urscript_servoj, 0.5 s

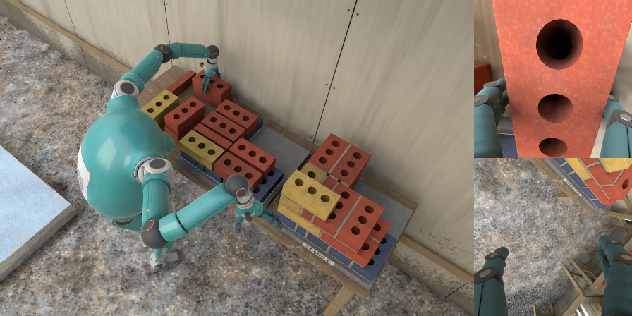R joints 101 134 -60 105 -78 97 -155, 308 -596 467, 26 -26 -93, 85 -39 35, 126, tips 0 -75 146, 12 74 147, -12 74 147. L joints 92 67 -95 49 -67 73 26, 575 476 101, -6 -3 -100, 88 46 -7, 121, tips 0 69 146, 12 -68 146, -12 -68 146. Torso joints 435. Base. Camera -60 -1108 1704, 28 53 -80, 91 -42 4
servoj([1.7713, 2.3359, -1.0428, 1.8291, -1.3694, 1.6997, -2.7045]) # right
rq_move(0) # right
set_thumb([0.000, -0.075, 0.146]) # right
set_index([0.012, 0.074, 0.147]) # right
set_middle([-0.012, 0.074, 0.147]) # right
servoj([1.6007, 1.1618, -1.6572, 0.8579, -1.1759, 1.2673, 0.4536]) # left
rq_move(11) # left
set_thumb([0.000, 0.069, 0.146]) # left
set_index([0.012, -0.068, 0.146]) # left
set_middle([-0.012, -0.068, 0.146]) # left
set_torso([0.435])
set_base([0.000, 0.000, 0.0000])

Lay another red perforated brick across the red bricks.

servoj([1.6014, 1.1625, -1.6574, 0.8593, -1.1762, 1.2673, 0.4542]) # left
rq_move(43) # left
set_thumb([0.000, 0.068, 0.146]) # left
set_index([0.012, -0.053, 0.146]) # left
set_middle([-0.012, -0.053, 0.146]) # left
set_base([0.000, 0.000, 0.0001])
